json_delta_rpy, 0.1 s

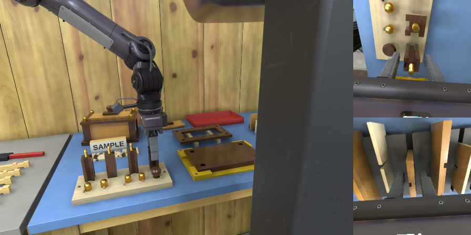R 511 -300 54, 0 0 -100, -98 -19 0, 28. L 296 207 70, 0 0 -100, 98 18 0, 46. Base. Camera -297 173 351, 95 -6 -29, -8 -100 -4

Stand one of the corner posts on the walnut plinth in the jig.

{"right": {"position": {"x": 0.1, "y": 0.0, "z": 0.0}, "rotation": {"roll": 0.0, "pitch": 0.2, "yaw": 0.0}, "grip": 0.00}, "left": {"position": {"x": -0.3, "y": 0.1, "z": -2.3}, "rotation": {"roll": 0.1, "pitch": 0.2, "yaw": 0.0}, "grip": 0.06}}
